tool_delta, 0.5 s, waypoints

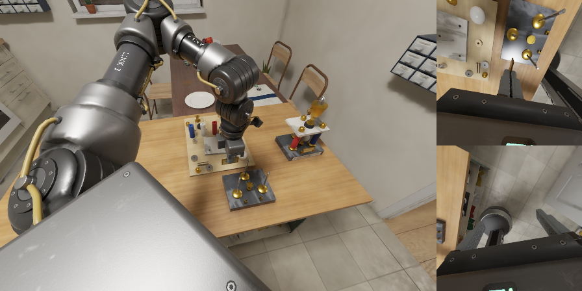R 578 372 53, 0 100 0, 76 0 -65, 110. L 40 455 351, 0 100 1, 20 0 -98, 2. Base. Head 41 48. Camera 637, 0 74 67, 100 0 0

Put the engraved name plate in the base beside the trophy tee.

R500500500 L567594470499500500498 B500500500
